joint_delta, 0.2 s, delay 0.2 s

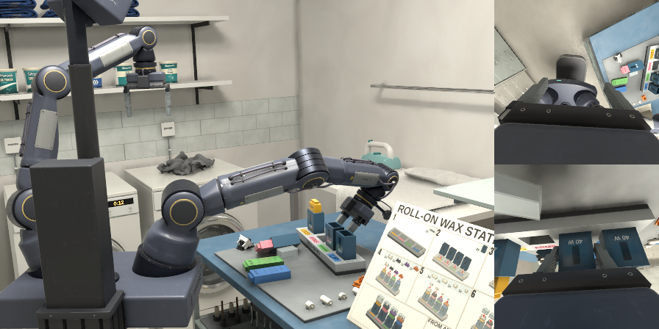R joints -102 -58 -135 39 -33 115 26, 276 -615 79, -20 64 -74, -96 -29 0, 67. L joints -50 34 2 49 -14 113 48, 374 -56 457, 0 0 -100, 0 -100 0, 110. Torso joints 577. Base. Camera -1294 -471 622, 98 7 -20, 6 -100 -4

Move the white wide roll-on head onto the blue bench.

R545566539612487413533500 L500499500501500500500500 B500500500
